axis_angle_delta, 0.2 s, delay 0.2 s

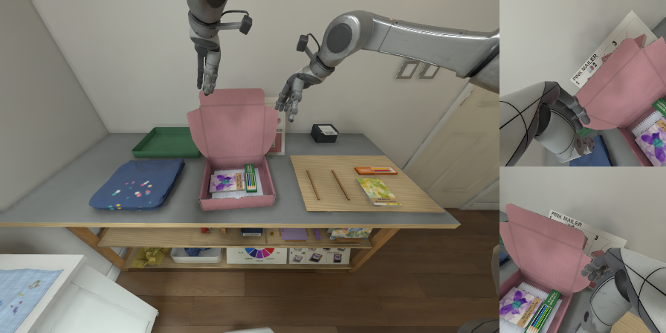R 665 -163 332, -10 34 -94, 100 4 -9, 97, tips 9 -6 134, 24 107 136, 7 107 135, -11 108 131. L 677 72 402, -5 26 -96, -100 -1 5, 20, tips 16 -33 134, 25 -70 135, 6 -69 135, -11 -70 131. Base. Head -5 39. Camera 141 -8 538, 77 -6 -63, -8 -100 0

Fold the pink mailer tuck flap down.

right position: 9.9 -0.5 -0.4; rotation: -0.02 -0.86 -0.51 0.5; gripper: 7.6; thumb: 0.1 0.7 0.0; index: 0.0 -1.6 0.0; middle: 0.0 -1.7 0.0; ring: 0.0 -1.8 0.0
left position: 9.8 0.1 0.2; rotation: 0.05 -1.00 -0.02 0.7; gripper: 1.9; thumb: 0.0 0.1 0.0; index: 0.0 0.2 0.1; middle: 0.0 0.1 0.0
base: 0.0 0.0 0.0
